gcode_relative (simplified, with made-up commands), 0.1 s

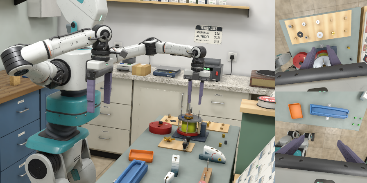R 320 -340 271, 0 0 -100, 0 -100 0, 128. L 547 363 149, 1 0 -100, 100 3 1, 43. Base. Camera 877 -1585 654, -31 92 -23, 94 33 5

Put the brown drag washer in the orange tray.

T2 G91 G1 X0.8 Y-22.4 Z13.2
